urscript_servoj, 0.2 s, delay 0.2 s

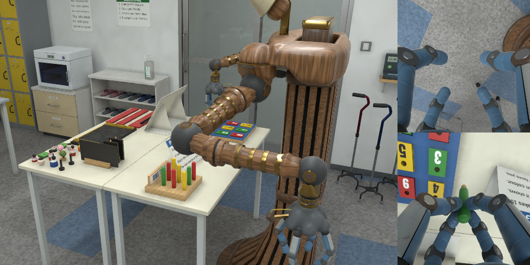R joints 82 96 -106 114 89 -73 -24, 544 -505 992, 0 0 -100, 57 82 0, 15, tips 0 -17 178, 17 0 178, 0 18 178, -18 0 178. L joints 71 80 92 105 -79 -91 -10, -225 737 995, 0 0 -100, 97 -23 0, 80, tips 0 49 179, 49 0 179, 0 -50 179, -50 0 179. Torso joints 384. Base. Camera -312 1719 1755, 37 -85 -37, -92 -40 1
servoj([1.4244, 1.6697, -1.8463, 1.9811, 1.5585, -1.2791, -0.4257]) # right
rq_move(235) # right
set_thumb([0.000, -0.017, 0.178]) # right
set_index([0.017, 0.000, 0.178]) # right
set_middle([0.000, 0.018, 0.178]) # right
set_ring([-0.018, 0.000, 0.178]) # right
servoj([1.2404, 1.3925, 1.6087, 1.8389, -1.3863, -1.5797, -0.1675]) # left
rq_move(151) # left
set_thumb([0.000, 0.049, 0.179]) # left
set_index([0.049, 0.000, 0.179]) # left
set_middle([0.000, -0.050, 0.179]) # left
set_ring([-0.050, 0.000, 0.179]) # left
set_torso([0.384])
set_base([0.000, 0.000, 0.0000])

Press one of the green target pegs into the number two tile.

servoj([1.4356, 1.6521, -1.8432, 1.7067, 1.6143, -1.2910, -0.7149]) # right
rq_move(254) # right
set_thumb([0.000, 0.003, 0.165]) # right
set_index([-0.012, 0.000, 0.158]) # right
set_middle([0.000, -0.012, 0.158]) # right
set_ring([0.011, 0.000, 0.158]) # right
servoj([1.2400, 1.3918, 1.6094, 1.8387, -1.3852, -1.5787, -0.1673]) # left
set_thumb([0.000, 0.049, 0.180]) # left
set_middle([0.000, -0.049, 0.179]) # left
set_ring([-0.049, 0.000, 0.179]) # left
set_torso([0.385])
